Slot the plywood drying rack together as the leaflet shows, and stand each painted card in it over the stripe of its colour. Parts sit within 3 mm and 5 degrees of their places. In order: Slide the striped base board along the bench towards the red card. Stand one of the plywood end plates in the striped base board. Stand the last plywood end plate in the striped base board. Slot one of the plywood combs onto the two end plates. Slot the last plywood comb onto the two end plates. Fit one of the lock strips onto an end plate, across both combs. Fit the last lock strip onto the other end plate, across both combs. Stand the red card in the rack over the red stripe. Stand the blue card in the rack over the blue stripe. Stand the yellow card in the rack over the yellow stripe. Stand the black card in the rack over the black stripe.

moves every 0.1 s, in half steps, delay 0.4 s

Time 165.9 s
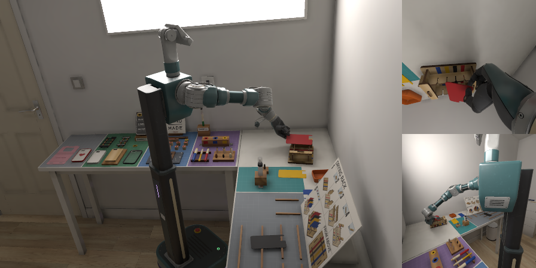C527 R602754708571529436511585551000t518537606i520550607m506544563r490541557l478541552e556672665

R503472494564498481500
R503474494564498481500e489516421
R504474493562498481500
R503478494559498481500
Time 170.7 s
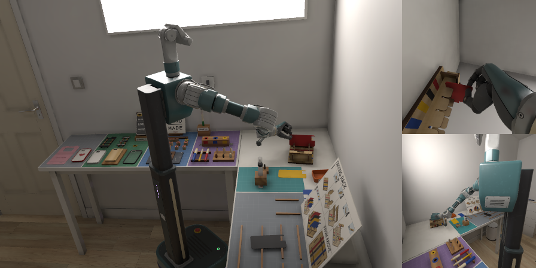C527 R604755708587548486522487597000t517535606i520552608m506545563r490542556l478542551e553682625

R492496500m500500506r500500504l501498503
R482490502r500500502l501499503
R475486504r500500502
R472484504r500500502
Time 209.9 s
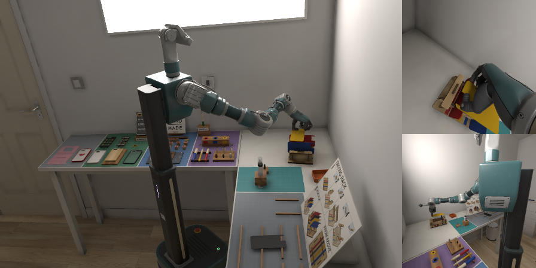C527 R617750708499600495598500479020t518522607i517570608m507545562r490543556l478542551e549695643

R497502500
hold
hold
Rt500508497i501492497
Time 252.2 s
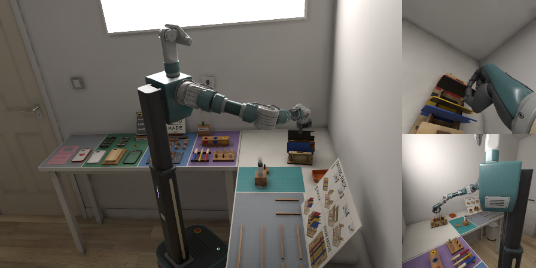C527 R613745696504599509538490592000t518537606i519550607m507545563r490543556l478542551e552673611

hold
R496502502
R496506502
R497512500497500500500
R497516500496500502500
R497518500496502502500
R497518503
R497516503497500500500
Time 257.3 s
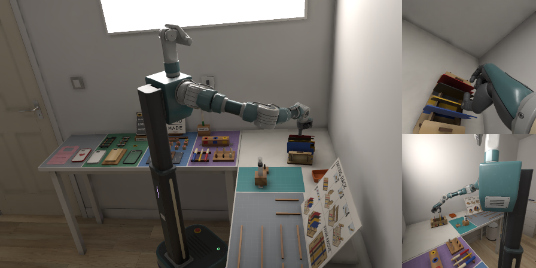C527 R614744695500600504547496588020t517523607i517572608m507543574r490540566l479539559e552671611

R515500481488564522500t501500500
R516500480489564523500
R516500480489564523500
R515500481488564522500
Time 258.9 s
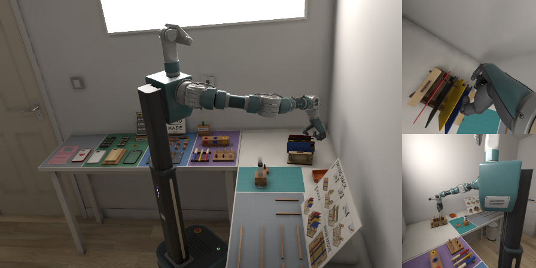C527 R624748682459591510586542472029t516516607i516578608m507543574r490540566l479539559e559669634

R497504500
R496510499
R496520499
R494526497e500508514
R493520499e500506511
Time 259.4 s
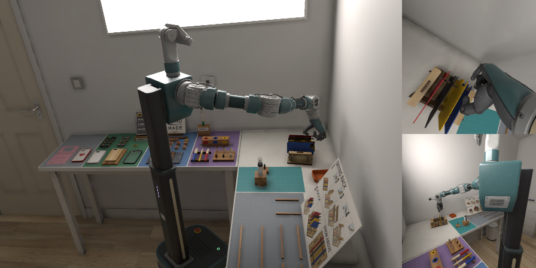C527 R624748682459591510586542472029t516516607i516578608m507543574r490540566l479539559e558669634

R489506500
R484500502
R484498502
R487498502
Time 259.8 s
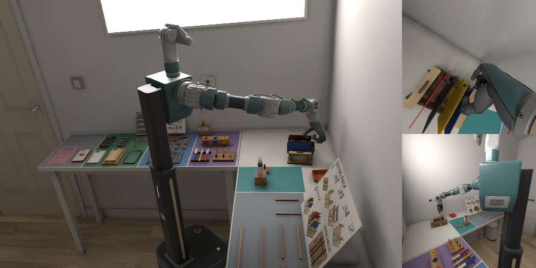C527 R624753682459591510586542472029t516516607i516578608m507543574r490540566l479539559e558671635

R490498502
R497498500
R500494500
R501482499
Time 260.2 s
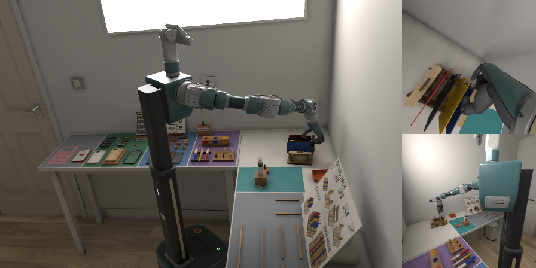C527 R622753682459591510586542472029t516516607i516578608m507543574r490540566l479539559e558670633

R501468499
R499466499
R497474500
R496486502
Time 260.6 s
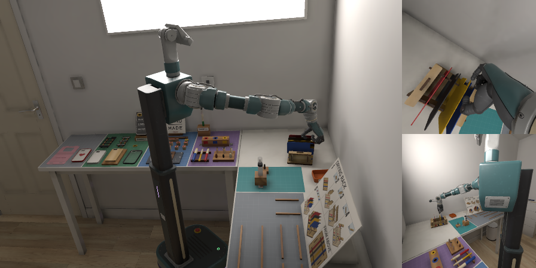C527 R622753682459591510586542472029t516516607i516578608m507543574r490540566l479539559e558670633

hold
hold
hold
hold
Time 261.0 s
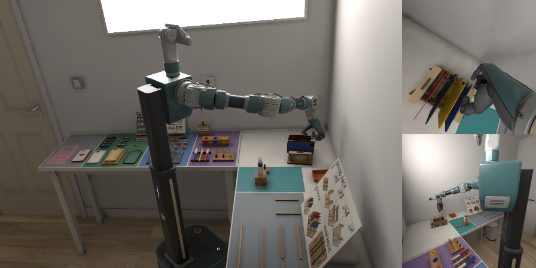C527 R623747682459591510586542472029t516516607i516578608m507543574r490540566l479539559e558668632

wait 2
R497482500t500499500i500501500
R493464502
R476446505
R458440510500498500500
R442436515
R437442518e495470465
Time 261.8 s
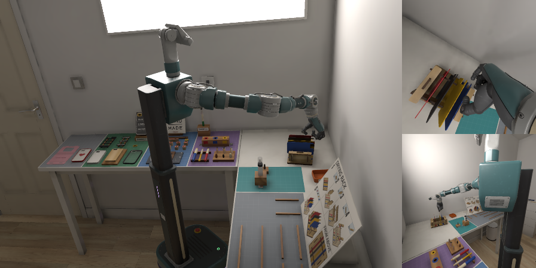C527 R623745682459591510586542472030t516516607i516578608m507543574r490540566l479539559e559668631

R445456514
R462470511
R480486506
R492494503
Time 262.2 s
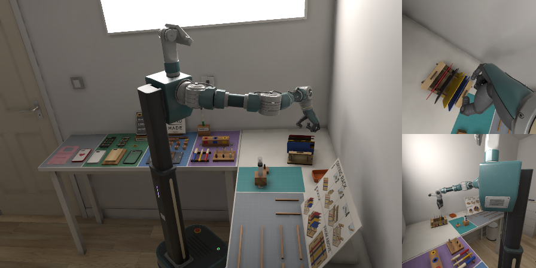C527 R614733684460591510587542473030t516516607i516578608m507543574r490540566l479539559e558662624

hold
hold
hold
hold
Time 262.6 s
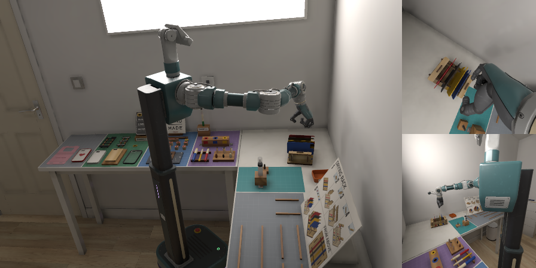C527 R608728686460591510587542473030t516516607i516578608m507543574r490540566l479539559e557659620

hold
hold
hold
hold
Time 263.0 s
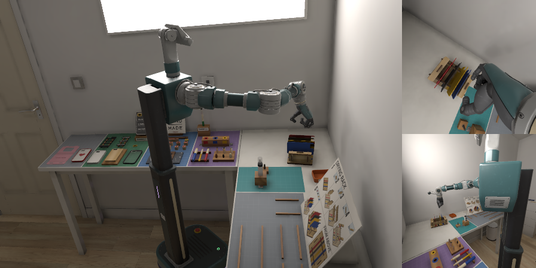C527 R608728686459591510587542473030t516516607i516578608m507543574r490540566l479539559e557659620

hold
hold
hold
hold
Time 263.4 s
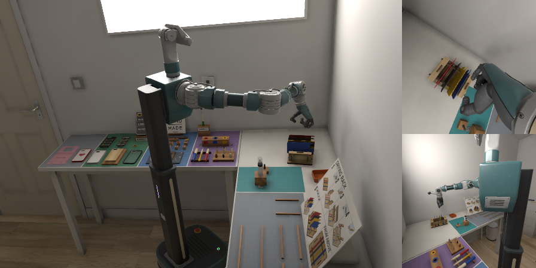C527 R608728686459591510587542473030t516516607i516578608m507543574r490540566l479539559e557659620

done
